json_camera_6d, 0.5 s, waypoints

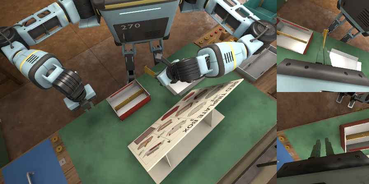R -216 71 709, 9 50 86, 80 -55 23, 16. L 89 -78 729, -37 -1 93, 70 -66 27, 0. Base. Camera 725, -10 -50 -86
{"right": {"position": [-0.216, 0.071, 0.709], "rotation": [-0.591, -0.672, 0.447, 0.802, -0.551, 0.232], "gripper": 0.016}, "left": {"position": [0.089, -0.078, 0.729], "rotation": [-0.608, -0.753, -0.251, 0.703, -0.658, 0.271], "gripper": 0.000}, "base": [0.000, 0.000, 0.000]}

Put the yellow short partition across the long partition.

{"right": {"position": [-0.216, 0.071, 0.708], "rotation": [-0.591, -0.671, 0.448, 0.802, -0.551, 0.232], "gripper": 0.016}, "left": {"position": [-0.039, 0.016, 0.710], "rotation": [-0.500, -0.821, -0.276, 0.798, -0.561, 0.222], "gripper": 0.000}, "base": [0.000, 0.000, 0.000]}
